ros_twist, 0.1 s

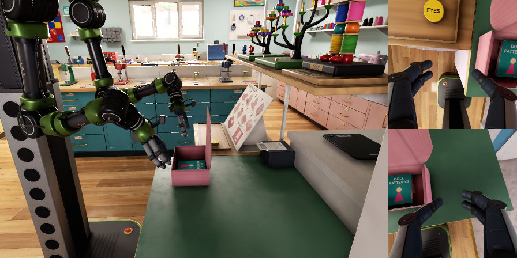R 446 -292 152, 56 -14 -82, -9 -99 11, 34, tips 0 -26 145, 12 25 146, -12 25 146. L 506 81 112, 24 -1 -97, -3 -100 0, 75, tips 0 46 146, 12 -45 147, -12 -45 147. Base. Camera 519 -978 514, 3 94 -35, 100 -3 -1

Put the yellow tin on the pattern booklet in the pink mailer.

right_twist: {linear: {x: 0.000, y: 0.000, z: 0.000}, angular: {x: 0.00, y: 0.00, z: 0.00}}
right_gripper: {position: 0.034}
right_thumb: {thumb_x: 0.000, thumb_y: 0.000, thumb_z: 0.000}
right_index: {index_x: 0.000, index_y: 0.000, index_z: 0.000}
right_middle: {middle_x: 0.000, middle_y: 0.000, middle_z: 0.000}
left_twist: {linear: {x: 0.199, y: 0.056, z: -0.035}, angular: {x: 0.00, y: -0.08, z: 0.04}}
left_gripper: {position: 0.075}
left_thumb: {thumb_x: 0.000, thumb_y: 0.000, thumb_z: 0.000}
left_index: {index_x: 0.000, index_y: 0.000, index_z: 0.000}
left_middle: {middle_x: 0.000, middle_y: 0.000, middle_z: 0.000}
cmd_vel: {linear: {x: 0.000, y: 0.000}, angular: {z: 0.00}}
